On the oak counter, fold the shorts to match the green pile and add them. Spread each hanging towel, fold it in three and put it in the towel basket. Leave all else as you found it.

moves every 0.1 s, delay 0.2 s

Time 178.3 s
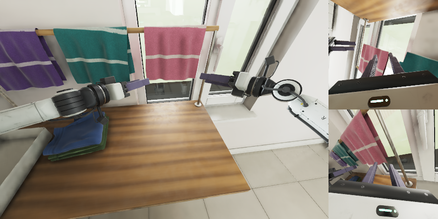C542 R543566373430520569565559548044e623569261 L479566366558521578421537549044e379550269 E500542

hold
R494503507 L504501507
R487506514 L508503515e510509511
R483508518 L510505520e514513514
R483506518 L511505520e515513514
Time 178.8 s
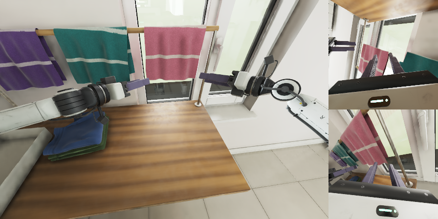C542 R541566376430520569565559548044e620570265 L481566368558521579421536549044e381552272 E500542

R486504514 L510502515e513510511
R490502509 L508502509e509508507
R492501505 L507502506e507507505
R494501504 L506502505e507506505
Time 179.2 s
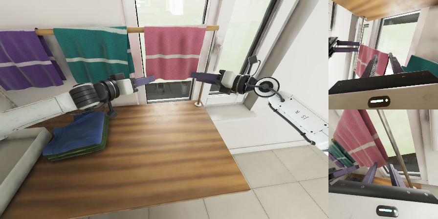C542 R534568382430520569565559548044e614572271 L485568375558521578421537549044e387556277 E500542

R496500504 L505501504e505503504
R497500503 L503500503e503502502
Le501500501
hold
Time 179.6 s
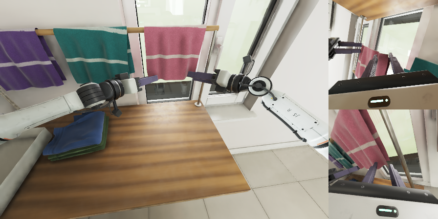C542 R532569384430520569565559548044e612572273 L488568377558521578421537549044e389558278 E500542

hold
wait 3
R500501500
hold
hold
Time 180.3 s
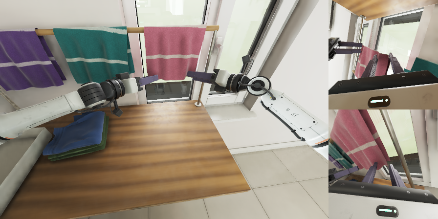C542 R531569384430520569565559548044e612572273 L488568378558521578421537549044e389557279 E500542

hold
R500500500500500500494 L500500500500500500493
Le501505499
hold
L500500500500500500504
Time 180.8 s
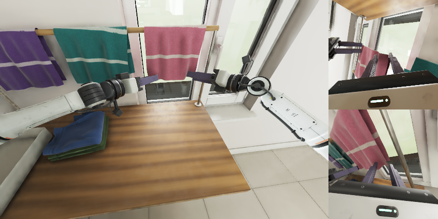C542 R531569384430520569565559548044e612572273 L488568378558521578421537549042e389558278 E500542

hold
hold
R501501500500500500494 L499500500500500500494
R502501501 L499501501
